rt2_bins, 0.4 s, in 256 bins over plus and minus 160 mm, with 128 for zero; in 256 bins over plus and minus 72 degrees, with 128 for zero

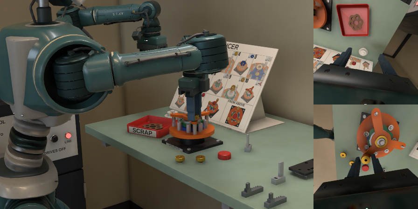R 445 -10 112, 1 1 -100, 78 62 1, 32. L 442 319 192, 1 0 -100, -34 94 0, 80. Base. Camera -191 -1375 554, 34 90 -26, 93 -36 -4

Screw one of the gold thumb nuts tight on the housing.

0 128 128 128 127 128 218 180 128 128 128 128 128 128 70 128 128 128
